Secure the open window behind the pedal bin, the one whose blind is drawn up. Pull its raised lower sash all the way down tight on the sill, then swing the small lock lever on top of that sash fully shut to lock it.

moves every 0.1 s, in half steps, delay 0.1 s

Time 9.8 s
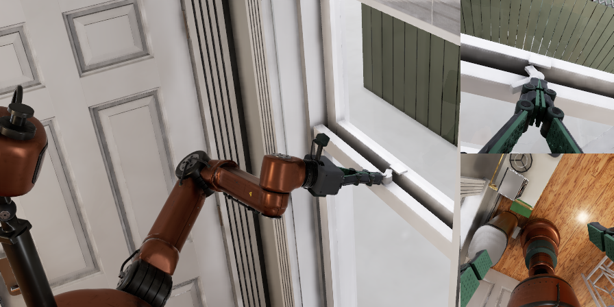C531 R501731391500600500459500409138e419682364 L558717571586540532535500406000e449728612

L503502545
L509502530
L515500519
L513498512
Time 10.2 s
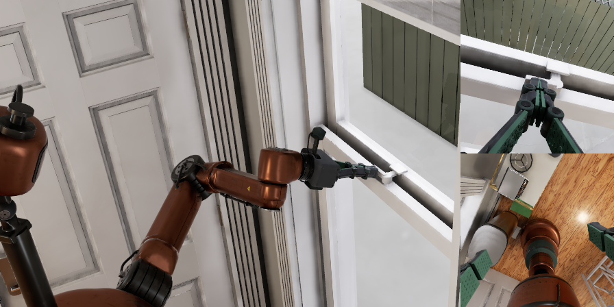C531 R500731391500600500459500409138e419682364 L558717577585541533535500407000e446730613

hold
hold
hold
hold
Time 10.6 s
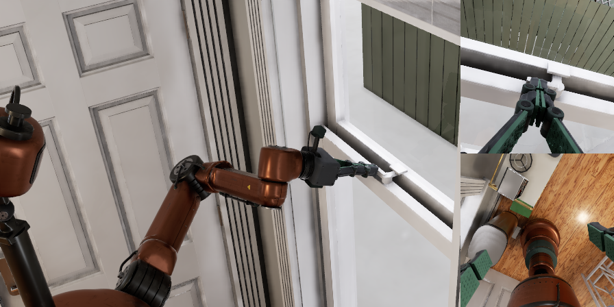C531 R500731391500600500459500409138e419682364 L558716578585541532535500406000e446730613

L497504503
L478502495500498500540
L448498484500498500540
L419488472500500500540
L395472461500500500540e492518504
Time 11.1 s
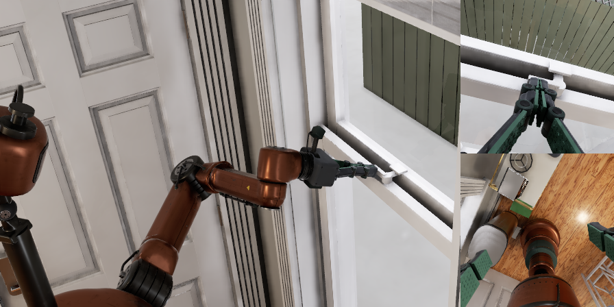C531 R501731391500600500459500409138e420682364 L556717577585541533536500407007e445731614

L388462456500500500540e499514502
L392456458500500500540
L401458462499500502540
L417462470499500502540
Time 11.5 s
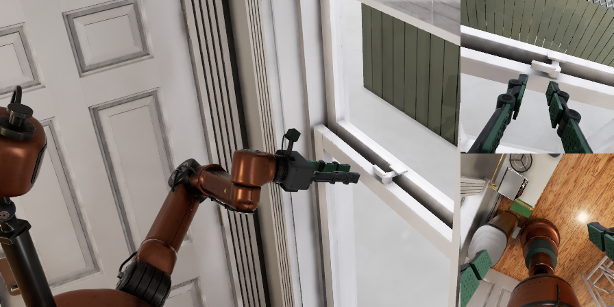C531 R500731391500600500459500409138e419682364 L540711571586540533536500407042e445733614

L436468476499500502540
L459480485499498502540
L480488491500498500540
L493496496500500500540
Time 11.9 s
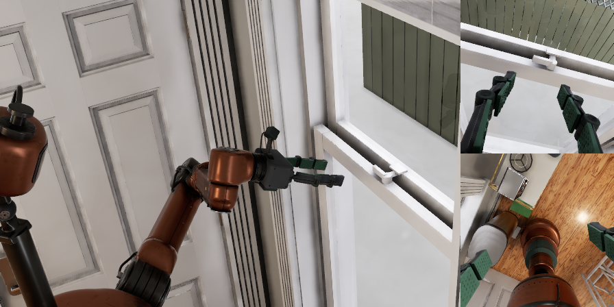C531 R500731391500600500459500409138e419682364 L530707567585540532536500407078e446732613

L498498499500500500540
L498498499500500500540
L498498499500500500538
hold
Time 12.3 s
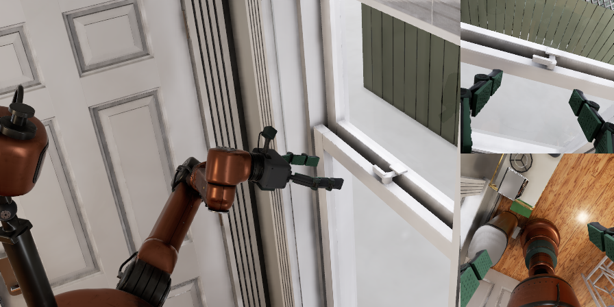C531 R501731391500600500459500409138e419682364 L530707567585541533536500407113e446732613

hold
L500500500
hold
hold
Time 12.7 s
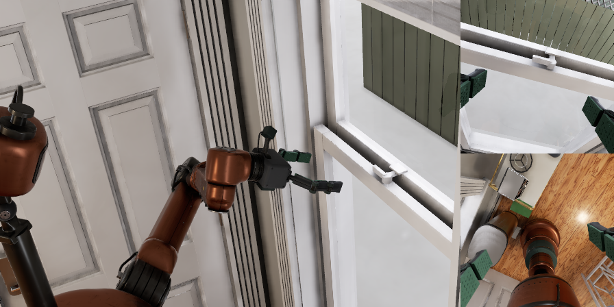C531 R501731391500600500459500409138e419682364 L530707567585541533536500407138e446732613

hold
hold
hold
hold
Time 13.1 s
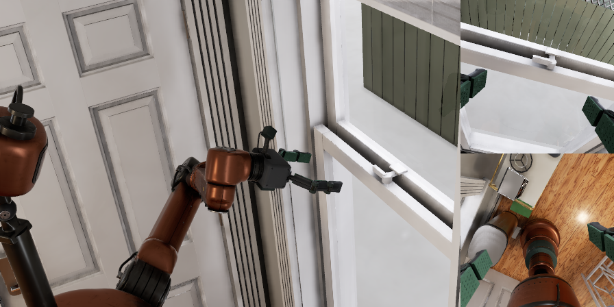C531 R501731391500600500459500409138e419682364 L530707567585541533536500407138e446732613

hold
hold
hold
